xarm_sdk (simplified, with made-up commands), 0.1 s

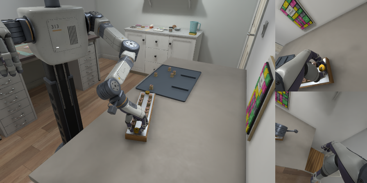R 470 -329 1261, 0 0 -100, 100 0 0, 96, tips 15 -12 123, 21 106 124, 4 106 125, -13 107 122, -28 104 102. L 639 -7 914, 0 0 -100, -69 -73 0, 22, tips 15 -29 124, 24 -65 125, 7 -68 126, -10 -40 65, -22 -39 59. Base. Camera 1028 -414 1434, -59 63 -50, 73 69 1
right.set_servo_cartesian([469.5, -329.4, 1260.8, -180.0, 0.0, 90.0])
right.set_gripper_position(850)
right.move_thumb(15.0, -12.0, 123.1)
right.move_index(21.1, 105.6, 124.2)
right.move_middle(4.0, 106.3, 125.3)
right.move_ring(-12.5, 106.7, 121.6)
right.move_little(-28.1, 104.4, 102.2)
left.set_servo_cartesian([638.8, -6.6, 914.5, 179.9, -0.2, -43.4])
left.set_gripper_position(195)
left.move_thumb(15.0, -29.3, 124.5)
left.move_index(23.5, -64.6, 125.4)
left.move_middle(6.8, -68.0, 126.0)
left.move_ring(-10.0, -40.0, 65.3)
left.move_little(-21.7, -39.0, 58.8)
base.move(0.0, 0.0, 0.0)

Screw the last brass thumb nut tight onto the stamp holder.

right.set_servo_cartesian([469.3, -327.9, 1261.4, -180.0, 0.0, 90.0])
left.set_servo_cartesian([638.1, -5.8, 913.5, 179.9, -0.2, -49.4])
left.set_gripper_position(136)
left.move_thumb(15.0, -33.3, 124.5)
left.move_index(23.5, -59.6, 125.4)
left.move_middle(6.8, -67.1, 125.0)
left.move_ring(-10.0, -40.2, 66.5)
left.move_little(-21.5, -39.1, 59.4)
base.move(0.0, 0.1, 0.0)
